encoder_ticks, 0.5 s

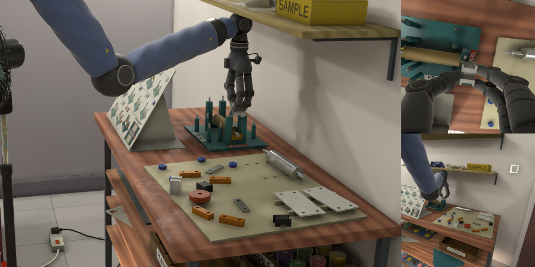R joints 27 17 13 75 28 -107 86, 808 -613 914, -1 -1 -100, -67 -74 1, 22, tips 0 -24 177, 15 22 178, -15 20 178. Torso joints 931. Base. Camera -1152 -1304 1464, 88 37 -30, 39 -92 4
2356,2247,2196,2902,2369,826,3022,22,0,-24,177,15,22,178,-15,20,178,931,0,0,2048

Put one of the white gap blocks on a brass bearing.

2363,2245,2188,2894,2373,827,3030,8,0,-12,173,15,13,175,-15,12,175,931,0,0,2048
